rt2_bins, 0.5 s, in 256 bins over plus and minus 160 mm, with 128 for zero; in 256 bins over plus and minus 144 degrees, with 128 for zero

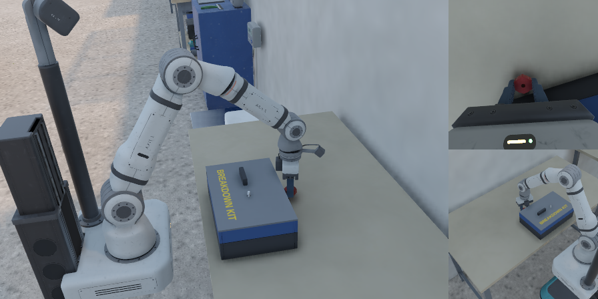R 565 71 30, 0 0 -100, -28 -96 0, 35. Base. Camera 255 -990 813, 9 86 -49, 99 -14 -7

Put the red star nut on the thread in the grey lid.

0 121 122 182 127 126 157 200 128 128 128
